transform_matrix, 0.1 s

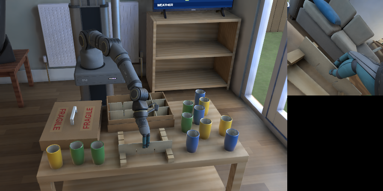R 680 231 509, 7 0 -100, 100 -1 7, 0, tips 13 34 104, 17 45 105, 4 46 105. Base. Camera 1556 101 1256, -86 12 -49, 14 99 0
matrix: 0.007 0.997 0.072 0.680 1.000 -0.007 0.001 0.231 0.001 0.072 -0.997 0.509; gripper: 0.000; thumb: 0.013 0.034 0.104; index: 0.017 0.045 0.105; middle: 0.004 0.046 0.105
base: 0.000 0.000 0.000

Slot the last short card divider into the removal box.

matrix: 0.007 0.997 0.073 0.680 1.000 -0.007 0.001 0.230 0.002 0.073 -0.997 0.514; thumb: 0.015 0.046 0.100; index: 0.017 0.037 0.102; middle: 0.004 0.041 0.103
